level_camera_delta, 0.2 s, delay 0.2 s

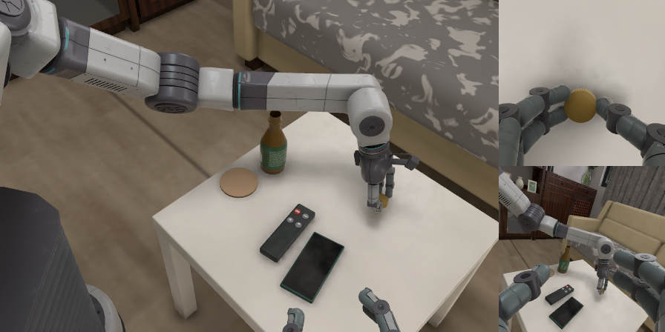R 89 487 228, -1 7 100, 94 -33 3, 61, tips 0 -40 145, 12 38 146, -12 38 146. L 287 836 659, 27 96 -9, -41 3 -91, 23, tips 0 21 145, 12 -19 146, -12 -20 146. Camera 1327, 0 74 67, 100 0 0

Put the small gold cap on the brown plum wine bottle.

R499500500500500500501t500500500i500500500m500500500 L428419537500475499485t500488496i500507498m500510497
